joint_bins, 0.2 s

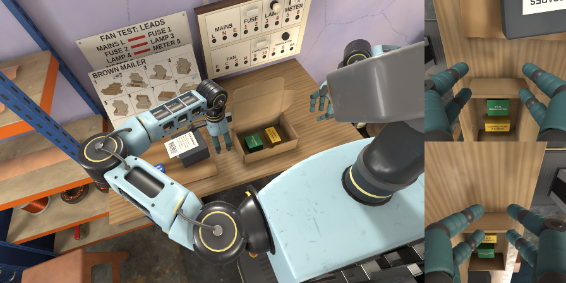R joints 88 71 -90 123 -84 80 51, 398 -219 914, 0 21 -98, -100 0 0, 26, tips 19 -21 131, 19 21 131, -19 22 131, -19 -22 131. L joints 100 47 -104 115 -87 81 67, 422 148 905, 1 -1 -100, 100 0 1, 63, tips 19 39 131, 19 -39 131, -19 -39 131, -19 39 131. Torso joints 652. Base. Camera -27 224 1559, 57 -6 -82, -28 -95 -12

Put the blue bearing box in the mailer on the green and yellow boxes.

128 128 128 128 128 128 128 60 128 128 128 128 128 128 128 128 128 128 128 128 130 156 126 131 125 131 108 142 128 128 128 128 128 128 128 128 128 128 128 128 128 128 128 128
